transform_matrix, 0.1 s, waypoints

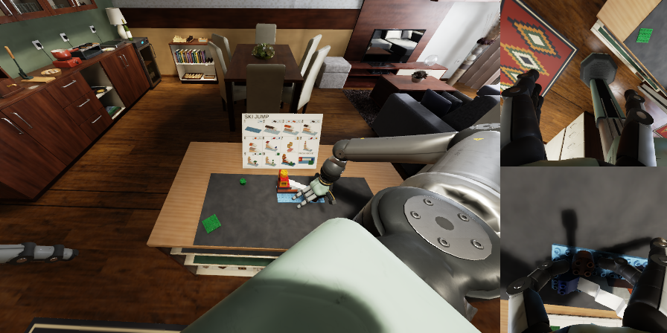R 308 -533 22, 2 1 -100, 30 95 2, 39, tips 0 -29 129, 23 97 134, 0 28 130, -23 100 132. L 351 249 418, 0 0 -100, 0 -100 0, 126, tips 0 76 145, 23 -74 147, 0 -74 147, -23 -74 147. Base. Head -33 48. Camera 119 -44 723, 56 -36 -74, -54 -84 0
right matrix: -0.953 0.301 0.023 0.308 0.301 0.953 0.012 -0.533 -0.018 0.018 -1.000 0.022; gripper: 0.039; thumb: 0.000 -0.029 0.129; index: 0.023 0.097 0.134; middle: 0.000 0.028 0.130; ring: -0.023 0.100 0.132
left matrix: 1.000 0.000 -0.003 0.351 0.000 -1.000 -0.005 0.249 -0.003 0.005 -1.000 0.418; gripper: 0.126; thumb: 0.000 0.076 0.145; index: 0.023 -0.074 0.147; middle: 0.000 -0.074 0.147; ring: -0.023 -0.074 0.147
base: 0.000 0.000 0.000
head: -0.570 0.834

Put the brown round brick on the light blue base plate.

right matrix: -0.954 0.299 0.021 0.309 0.299 0.954 0.007 -0.533 -0.018 0.012 -1.000 0.029; gripper: 0.043; thumb: 0.000 -0.032 0.129; index: 0.023 0.101 0.131; middle: 0.000 0.030 0.130; ring: -0.023 0.104 0.128
left matrix: 1.000 0.000 -0.001 0.351 0.000 -1.000 -0.001 0.250 -0.001 0.001 -1.000 0.418
base: 0.000 0.000 0.001
head: -0.555 0.831
